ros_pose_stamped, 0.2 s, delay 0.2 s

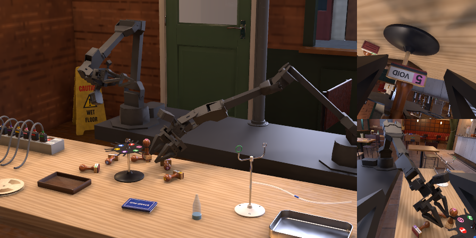R 320 -303 292, -2 100 -5, 94 3 33, 66. L 432 -106 68, 64 -48 -61, 56 83 -7, 58. Camera 1800 867 689, -81 -52 -28, -54 84 -1
right_pose: {position: {x: 0.3199, y: -0.3025, z: 0.2916}, orientation: {x: -0.412, y: -0.595, z: -0.560, w: 0.404}}
right_gripper: {position: 0.0660}
left_pose: {position: {x: 0.4319, y: -0.1060, z: 0.0678}, orientation: {x: 0.246, y: 0.862, z: -0.160, w: 0.415}}
left_gripper: {position: 0.0582}

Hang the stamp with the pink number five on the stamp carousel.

right_pose: {position: {x: 0.3199, y: -0.3025, z: 0.2917}, orientation: {x: -0.412, y: -0.595, z: -0.560, w: 0.403}}
left_pose: {position: {x: 0.3790, y: -0.0711, z: 0.0910}, orientation: {x: 0.283, y: 0.862, z: -0.149, w: 0.393}}
